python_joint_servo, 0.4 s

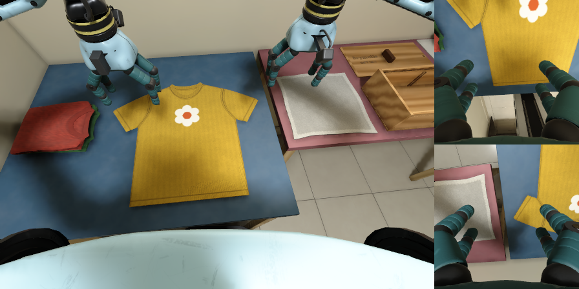R joints 105 45 -93 100 -78 96 145, 475 -179 985, 0 0 -100, -1 100 0, 86, tips 19 -50 131, 19 52 131, -19 52 131, -19 -52 131. L joints 107 53 -91 115 -75 97 -27, 412 182 995, -1 0 -100, 1 -100 0, 86, tips 19 50 131, 19 -52 131, -19 -52 131, -19 52 131. Torso joints 628. Base. Head 0 62. Camera 118 0 1309, 47 0 -88, 0 -100 0
right.servo_j([1.835, 0.786, -1.623, 1.742, -1.366, 1.673, 2.526])
right.gripper.move(0.086)
right.move_thumb(0.019, -0.050, 0.131)
right.move_index(0.019, 0.052, 0.131)
right.move_middle(-0.019, 0.052, 0.131)
right.move_ring(-0.019, -0.052, 0.131)
left.servo_j([1.868, 0.923, -1.583, 2.006, -1.305, 1.700, -0.464])
left.gripper.move(0.086)
left.move_thumb(0.019, 0.050, 0.131)
left.move_index(0.019, -0.052, 0.131)
left.move_middle(-0.019, -0.052, 0.131)
left.move_ring(-0.019, 0.052, 0.131)
torso.move(0.628)
base.move(0.000, 0.000, 0.000)
head.move(-0.002, 1.077)

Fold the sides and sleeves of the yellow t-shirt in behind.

right.servo_j([1.811, 0.716, -1.622, 1.859, -1.369, 1.624, 2.689])
right.gripper.move(0.052)
right.move_thumb(0.019, -0.031, 0.131)
right.move_index(0.019, 0.034, 0.131)
right.move_middle(-0.019, 0.034, 0.131)
right.move_ring(-0.019, -0.034, 0.131)
left.servo_j([1.794, 0.797, -1.615, 1.705, -1.399, 1.663, -0.627])
left.gripper.move(0.053)
left.move_thumb(0.019, 0.032, 0.131)
left.move_index(0.019, -0.034, 0.131)
left.move_middle(-0.019, -0.034, 0.131)
left.move_ring(-0.019, 0.034, 0.131)
base.move(0.000, 0.000, -0.001)
